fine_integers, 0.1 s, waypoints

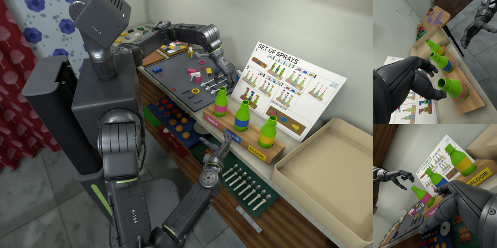R 375 -72 937, -15 99 0, 99 15 0, 81, tips 13 -10 103, 18 89 104, 3 90 105, -11 90 102, -24 88 86. L 467 114 1031, 0 1 -100, -59 81 1, 47, tips 13 -8 105, 20 -69 106, 5 -68 105, -9 -35 50, -19 -34 46. Base. Camera 181 -604 1569, 12 69 -71, 98 -21 -4
37515,-7181,93673,-10959,-12750,-10994,8060,1259,-1036,10329,1770,8901,10426,333,8964,10527,-1052,8992,10217,-2364,8786,8575,46730,11415,103068,-9664,29839,117,4743,1279,-838,10505,2035,-6874,10568,469,-6808,10544,-851,-3458,5024,-1852,-3365,4606,0,0,0

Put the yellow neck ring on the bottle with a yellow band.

37521,-7180,93671,-10961,-12754,-10994,8060,1252,-1034,10329,1776,8898,10428,330,8961,10529,-1056,8989,10218,-2367,8783,8577,44826,16926,105068,-13592,28248,109,5677,1282,-399,10417,1955,-7413,10480,570,-7357,10537,-853,-3427,5482,-1833,-3279,4831,-14,21,1
